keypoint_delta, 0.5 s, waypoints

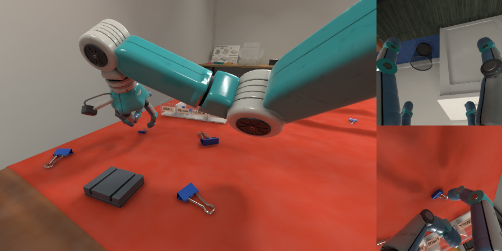R -129 178 459, 8 88 47, 15 -48 87, 63, tips 0 24 84, 25 0 123, 0 100 105, -25 0 124. L -480 47 3, -28 93 24, 4 26 -97, 126, tips 0 73 123, 73 0 123, 0 -73 123, -73 0 123. Base. Head -43 22. Camera 951, 0 37 93, 100 0 0

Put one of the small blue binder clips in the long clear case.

R500515505500502497501497504t500499499i500500500m500500501r499500501 L500500500499499500499500500m500500500 B501500500 E502500
